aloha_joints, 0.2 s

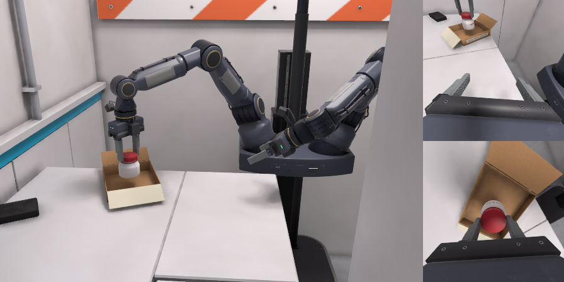R joints 20 35 -40 59 10 75 71, 434 -600 114, 1 -1 -100, -84 54 -1, 56. L joints -14 51 20 85 29 51 80, 423 -176 126, -30 -77 -57, -93 37 0, 106. Torso joints 487. Camera 1556 -251 584, -94 -6 -35, -7 100 0
[-0.252, 0.894, 0.346, 1.483, 0.501, 0.886, 1.393, 0.96, 0.344, 0.618, -0.703, 1.034, 0.176, 1.317, 1.234, 0.51, 0.487]

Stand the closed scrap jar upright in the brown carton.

[-0.251, 0.894, 0.346, 1.483, 0.501, 0.886, 1.393, 0.96, 0.354, 0.636, -0.695, 1.072, 0.184, 1.261, 1.226, 0.44, 0.487]
